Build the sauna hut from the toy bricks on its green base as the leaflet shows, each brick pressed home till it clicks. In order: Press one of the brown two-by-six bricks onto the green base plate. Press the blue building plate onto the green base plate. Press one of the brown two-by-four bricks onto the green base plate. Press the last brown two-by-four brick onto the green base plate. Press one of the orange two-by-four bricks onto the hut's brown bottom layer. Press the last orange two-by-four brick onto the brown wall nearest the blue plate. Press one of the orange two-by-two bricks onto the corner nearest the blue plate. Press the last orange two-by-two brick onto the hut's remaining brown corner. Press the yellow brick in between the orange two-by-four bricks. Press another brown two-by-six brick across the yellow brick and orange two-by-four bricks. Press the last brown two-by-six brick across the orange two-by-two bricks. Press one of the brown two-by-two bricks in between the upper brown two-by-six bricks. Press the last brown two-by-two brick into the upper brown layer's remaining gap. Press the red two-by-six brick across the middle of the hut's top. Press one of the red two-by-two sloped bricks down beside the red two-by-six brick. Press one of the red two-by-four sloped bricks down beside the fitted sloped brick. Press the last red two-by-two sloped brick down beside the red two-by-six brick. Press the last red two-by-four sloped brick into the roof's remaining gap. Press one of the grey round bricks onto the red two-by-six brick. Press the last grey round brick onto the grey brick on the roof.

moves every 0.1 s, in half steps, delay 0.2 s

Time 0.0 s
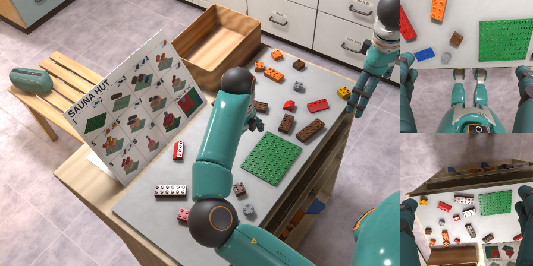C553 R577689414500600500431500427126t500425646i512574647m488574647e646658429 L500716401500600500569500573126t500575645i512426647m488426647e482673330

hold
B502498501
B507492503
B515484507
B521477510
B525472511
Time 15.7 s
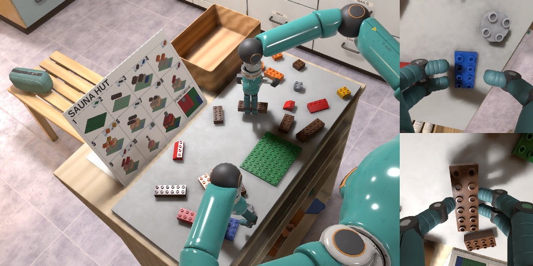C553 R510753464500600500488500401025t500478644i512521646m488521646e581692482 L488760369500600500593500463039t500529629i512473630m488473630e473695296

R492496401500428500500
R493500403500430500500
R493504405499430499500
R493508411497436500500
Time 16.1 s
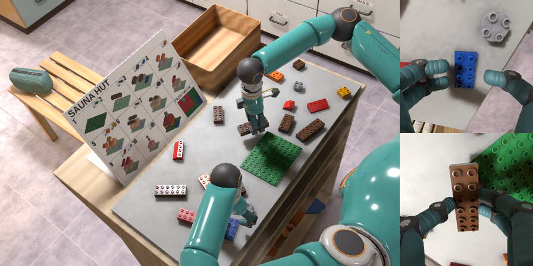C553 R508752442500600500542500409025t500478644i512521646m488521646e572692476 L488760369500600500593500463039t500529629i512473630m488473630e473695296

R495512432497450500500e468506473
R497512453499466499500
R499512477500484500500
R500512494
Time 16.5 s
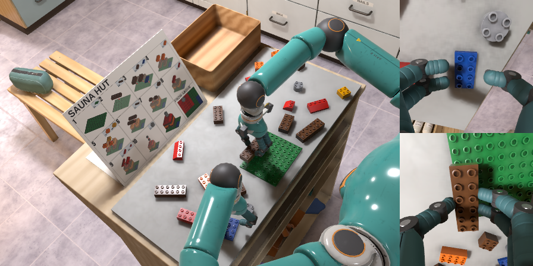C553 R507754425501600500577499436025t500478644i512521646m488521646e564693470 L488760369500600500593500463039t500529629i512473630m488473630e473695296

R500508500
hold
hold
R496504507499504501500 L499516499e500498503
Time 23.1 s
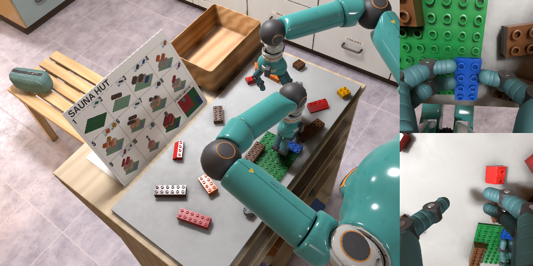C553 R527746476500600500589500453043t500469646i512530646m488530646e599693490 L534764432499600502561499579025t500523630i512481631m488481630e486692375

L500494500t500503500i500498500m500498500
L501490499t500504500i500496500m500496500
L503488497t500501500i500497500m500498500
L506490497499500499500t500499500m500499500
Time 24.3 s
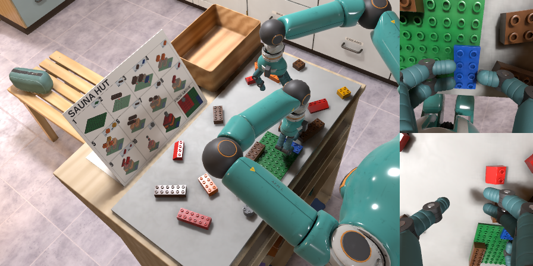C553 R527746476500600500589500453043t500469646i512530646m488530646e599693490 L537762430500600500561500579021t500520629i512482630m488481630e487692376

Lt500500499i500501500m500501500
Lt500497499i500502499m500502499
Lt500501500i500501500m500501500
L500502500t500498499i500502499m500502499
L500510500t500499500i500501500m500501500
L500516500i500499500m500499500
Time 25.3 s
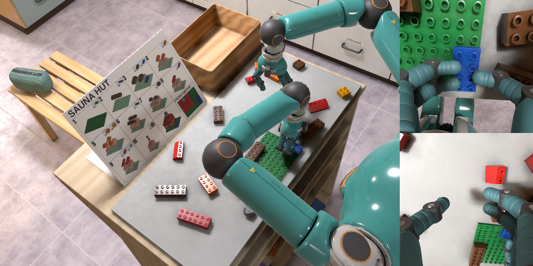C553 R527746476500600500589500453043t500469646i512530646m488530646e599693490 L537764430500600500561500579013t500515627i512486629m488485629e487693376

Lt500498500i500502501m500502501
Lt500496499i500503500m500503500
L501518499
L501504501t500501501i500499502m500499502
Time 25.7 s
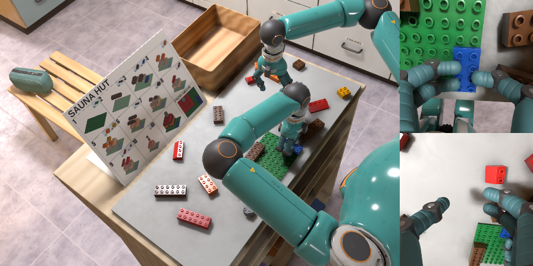C553 R527746476500600500589500453043t500469646i512530646m488530646e599693490 L537765430500600500561500579009t500513626i512487627m488486627e487693376

L501488501t500508503i500493503m500494503
L501474501t500512503i500490503m500491503
L500464500i500491502m500492502
L500462500
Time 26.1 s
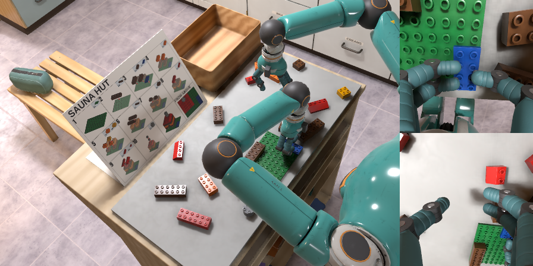C553 R527746476500600500589500453043t500469646i512530646m488530646e599693490 L537762430500600500561500579019t500519628i512482630m488482630e487692376

L500466500
L500480500i500499500
hold
hold
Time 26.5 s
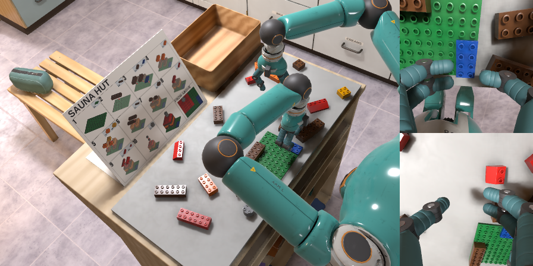C553 R527746476500600500589500453043t500469646i512530646m488530646e599693490 L537755430500600500561500579029t500524629i512477631m488477631e488688375

hold
Lt500502503i500498502m500498502
Lt500512511i500487510m500487510
Lt500531517i500469516m500469516
Lt500540513i500461513m500461513
Lt500536505i500467506m500467506
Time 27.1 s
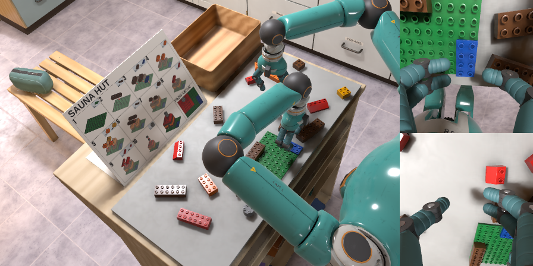C553 R527746476500600500589500453043t500469646i512530646m488530646e599693490 L537755430500600500561500579058t500538641i512463642m488463642e488688375

hold
Lt500510498i500489498m500489498
Li500495499m500495499
hold
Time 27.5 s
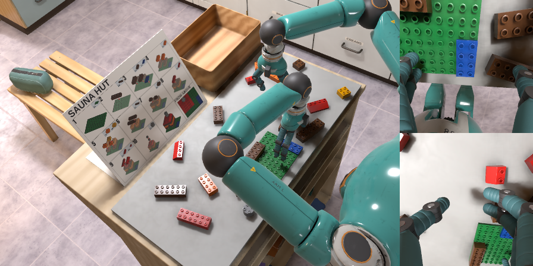C553 R527746476500600500589500453043t500469646i512530646m488530646e599693490 L537755430500600500561500579126t500574646i512429647m488429647e488688375

Lt500492500i500508500m500508500
R501500499 L497496500t500488500i500512500m500512500
R501500496 L494490497t500489500i500511500m500511500e500490494
R503498494 L490486496500502500500t500491499i500510499m500510499e495486487
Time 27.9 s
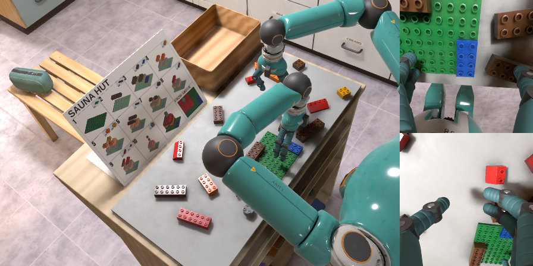C553 R527746476500600500589500453043t500469646i512530646m488530646e599693490 L537755430500600500561500579115t500567646i512435647m488435647e488688375

R504498493 L483482492500504500500t500493500i500511500m500510500
R504500490 L476476488500504500500t500494500i500511500m500511500
R504502487 L467476485500506500500t500494500i500511500m500511500
R505500486 L460478481500508500500t500493500i500511500m500511500
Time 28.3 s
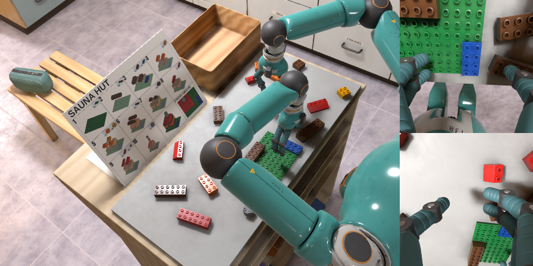C553 R528746474500600500589500454043t500469646i512530646m488530646e599693490 L533751429500600500563500578093t500557646i512448647m488447647e486686371

R507500484 L456482480500508500500t500492500i500511500m500511500
R508500483 L451486479500508500500t500492500i500512500m500512500
R508502483 L447492477500508500500t500492500i500512500m500512500
R508502480 L447496477500508500500t500491500i500505500m500505500
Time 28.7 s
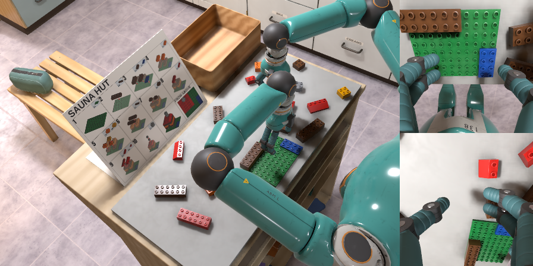C553 R529746470500600500588500453043t500469646i512530646m488530646e600693490 L524746424500600500567500574070t500548646i512461647m488461647e481685363

R509504479 L448500476499508501500t500491500i500505500m500505500
R511504477 L447500475499510501500t500489500
R511506477 L446500476500510500500t500498499i500504499m500504499
R509508476 L447500477500508500500t500490498i500510498m500510498
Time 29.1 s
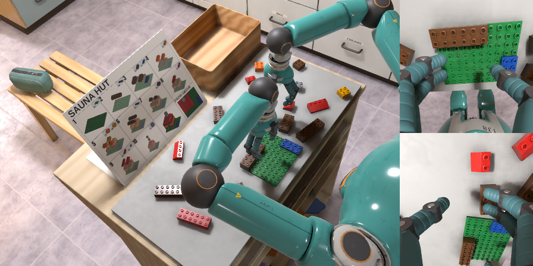C553 R531746466500600500589500453043t500469646i512530646m488530646e600693491 L512746419500600500572500569052t500537646i512469647m488468647e475687353

R509510476 L447500477500508500500t500498500i500502500m500502500e488500461
R509512479e503496500 L447500477500510500500t500489498i500506499m500506499
R511512480 L447500477500510500500t500499501i500496501m500496501
R508512480 L446500476499508501500
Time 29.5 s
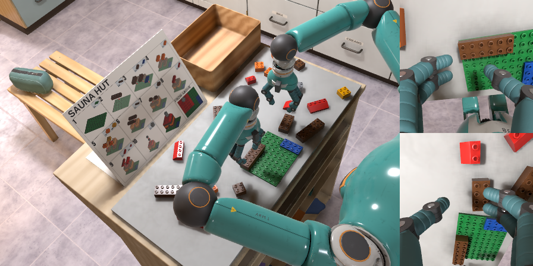C553 R533749461500600500589500453043t500469646i512530646m488530646e600692491 L500746414500600501577499564039t500530645i512474646m488474646e472688344

R507512481 L446502476499508501500t500503501
R508512483 L447504477500510500500
R507510484 L450506477500508500500
R505510486 L450512477500508500500
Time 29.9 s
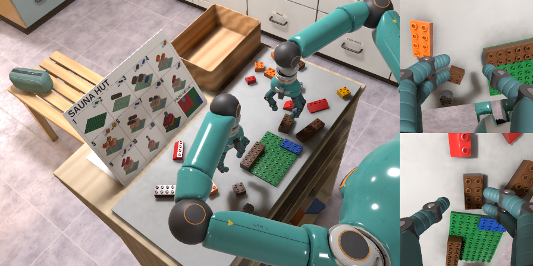C553 R535751456500600500589500453043t500469646i512530646m488530646e600693491 L488746409500600500581500558043t500530646i512471647m488471647e470690336

R505510489 L451520479500508500500
R505508491 L457524481500508500500
R504508493 L464524483499506501500
R503506494 L470524485499504501500
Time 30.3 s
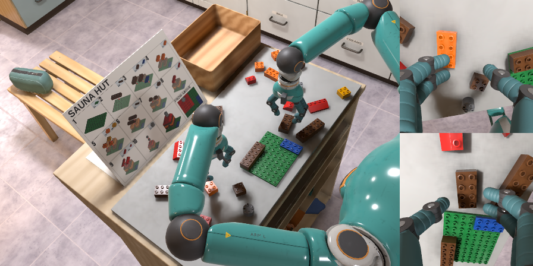C553 R536753454500600500588500453043t500469646i512530646m488530646e599694491 L478750404500600500585499553043t500531646i512471647m488471647e468693330

R501504496 L479518491500504500500
R500504497 L486512495
L491508497
R501500499
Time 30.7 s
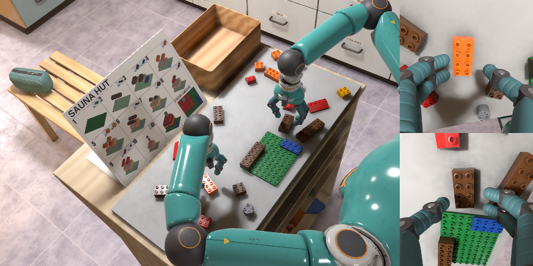C553 R536754453500600500588500453043t500469646i512530646m488530646e599694491 L472754402500600500586500551043t500531646i512471647m488471647e467695327

hold
hold
hold
R499516507500502500500 L500514500
R497530511500504500500t500501500 L500526500t500499500i500501500m500501500
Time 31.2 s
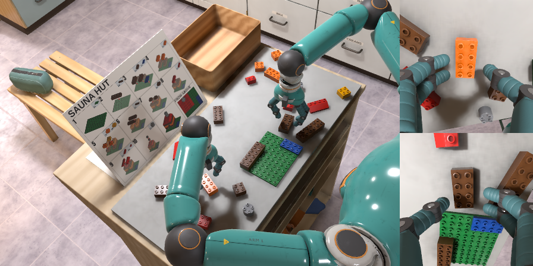C553 R536754452500600500589500453043t500469646i512530646m488530646e599694491 L472755402500600500586500551043t500531646i512471647m488471647e467696327

R499530510t500505499i500497500m500497500 L500530500t500496499i500503499m500503499
R500522503499502501500t500504500 L500524500t500497500i500504500m500504500e500502503
R500516500t500505500i500495500m500496500 L501516499t500495500i500505500m500505500
R500510500500500500500t500504500i500495500m500496500e499496499 L500506500i500504500m500504500
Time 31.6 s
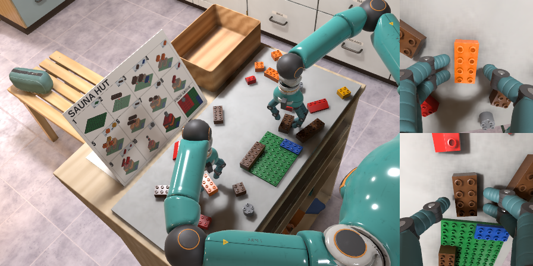C553 R536760454500600500588500452039t500472645i512529646m488529646e599697492 L472760402500600500586500551039t500529645i512472646m488472646e467697327

Rt500505500i500495500m500496500e499496499 Lt500495500i500505500m500505500
Rt500505500i500495500m500496500 L500502500t500495500i500505500m500505500
Rt500502500i500495500m500496500 Lt500498500i500505500m500505500
Rt500499500i500501500m500499500 Lt500495499i500504499m500504499
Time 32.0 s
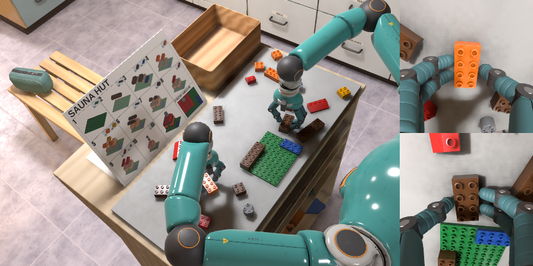C553 R536762454500600500587500451030t500477645i512523646m488524646e599697492 L472761402500600500586500551030t500524645i512477647m488477647e467697327

R500498500t500510497i500493498m500494498 Lt500485494i500511496m500511496
R499488499500502500500t500520492i500486495m500487496 Lt500476489i500517493m500517493
R497478494500506500500t500527488i500480493m500481494 Lt500475489i500518493m500518493
R490470482500522500500t500524489 Lt500475489i500519493m500519493
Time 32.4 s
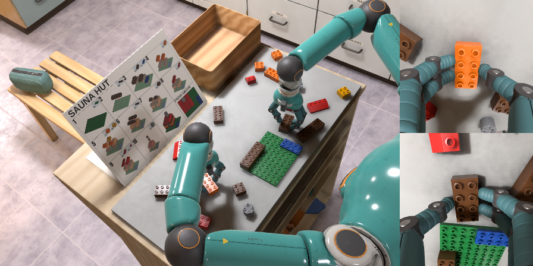C553 R536761454500600500587500451027t500478645i512522647m488523646e599697491 L472761402500600500586500551026t500523645i512479646m488479646e467697327

R479466467500540500500t500524489i500479492m500481493
R469470451501558499500e453474477
R464476439501570499500e441472469
R463482435501574501500e441476466
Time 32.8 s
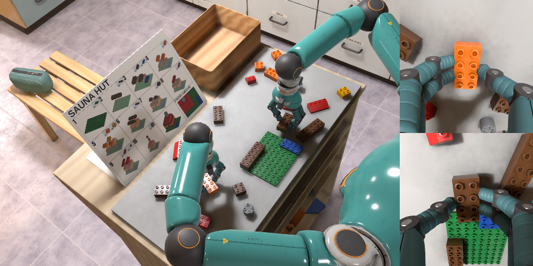C553 R533754449500600500574500433025t500480645i512522646m488522646e593693488 L472761402500600500586500551025t500522645i512479646m488479646e467697327

R461484436501576501500e442474462
R463488437500576500500
R463494437500578500500
R463496437501576501500
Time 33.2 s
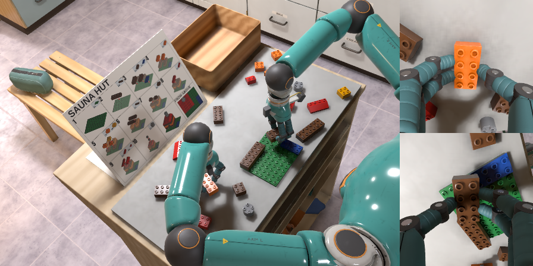C553 R524750435500600500526500404025t500480645i512522646m488522646e579687480 L472761402500600500586500551025t500522645i512479646m488479646e467697327

R461496436501576501500e449478449
R463502435500576500500e453478448
R466508440500572500500
R473510455501556501500
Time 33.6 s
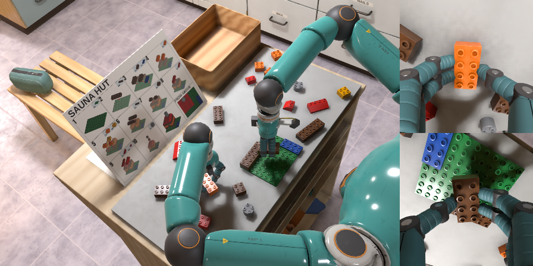C553 R515749420501600500469501405025t500480645i512522646m488522646e567683468 L472761402500600500586500551025t500522645i512479646m488479646e467697327

R481510468500538503500
R490510485499520501500 L500500500
R498512496
hold
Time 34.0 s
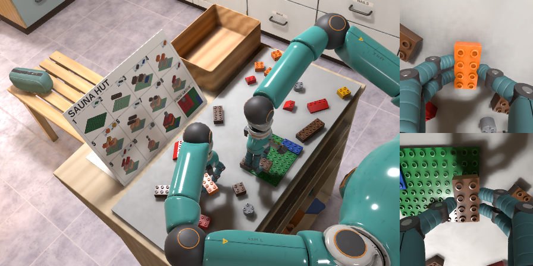C553 R510751411500600500436500423025t500480645i512522646m488522646e562683462 L472761402500600500586500551025t500522645i512479646m488479646e467697327

hold
hold
R504500501496498504500
R507502501492498506500
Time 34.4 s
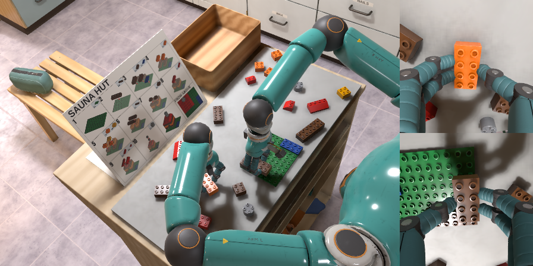C553 R510753411500600500435500424025t500480645i512522646m488522646e562683462 L472761402500600500586500551025t500522645i512479646m488479646e467697327

R504508501494498503500
R500512500
R500518500
R500522500
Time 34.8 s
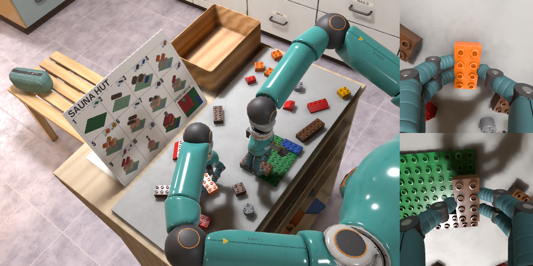C553 R511754411498600496436496423025t500480645i512522646m488522646e563685465 L472761402500600500586500551025t500522645i512479646m488479646e467697327

R499520501
R499514501
R499512501
R500510500e498496496
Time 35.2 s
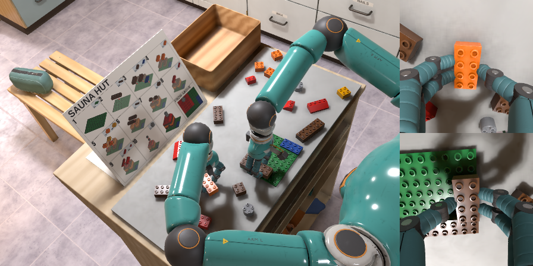C553 R510758411498600497436496423025t500480645i512522646m488522646e562687465 L472761402500600500586500551025t500522645i512479646m488479646e467697327

Re500494497
Rt500523490m500481493
hold
hold
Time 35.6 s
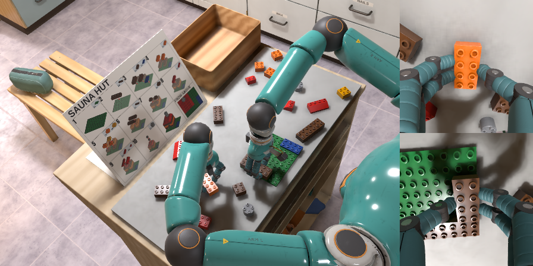C553 R510759411498600496436496423025t500480645i512522646m488522646e562687465 L472761402500600500586500551025t500522645i512479646m488479646e467697327

R500512500
R500518500499500501500
R500524500
R500530500
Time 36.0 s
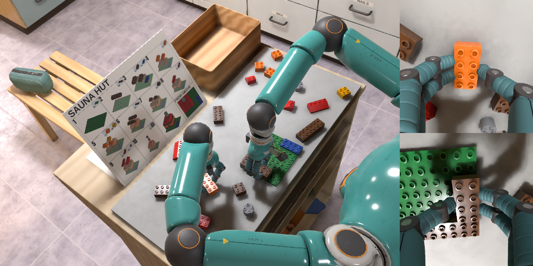C553 R510759411497600496436495423025t500479645i512521646m488522646e563687465 L472761402500600500586500551025t500522645i512479646m488479646e467697327

R501528499499500499500t500524489i500481494m500482494
hold
hold
R500510500t500513496i500490498m500491498
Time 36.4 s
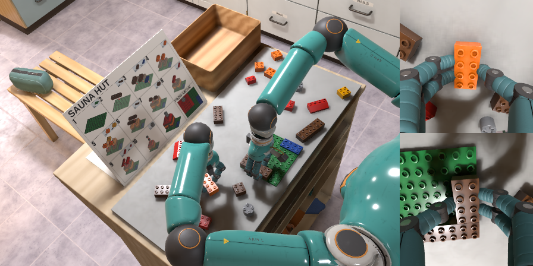C553 R510760411496600496436494423025t500479644i512521646m488522645e563688466 L472761402500600500586500551025t500522645i512479646m488479646e467697327

R500500500503500497500t500500501i500499500m500499500
R500498500503500497500t500498500i500501500m500501500
R500496500t500498500i500502500m500502500
R501486501t500497500i500503500m500503500
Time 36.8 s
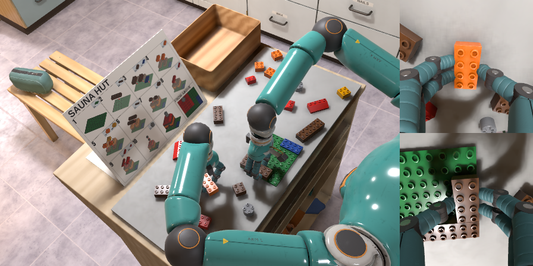C553 R510760411497600497436496423028t500477645i512523646m488523646e562687465 L472762402500600500586500551025t500522645i512479646m488479646e467697327

R499472504t500497500i500503500m500503500
R491458519500508500500i500503500
R478454540501518499500t500496500i500504500m500503500
R462468572501532499500t500496500m500503500e513486507
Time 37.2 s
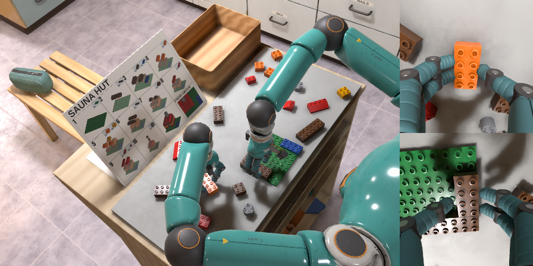C553 R510754413497600497434496425035t500474645i512526646m488526646e564685465 L472761402500600500586500551025t500522645i512479646m488479646e467697327

R449484598501544499500
R442494611500548497500
R441500612501548499500i500501500
R441502612504550498500e489516495
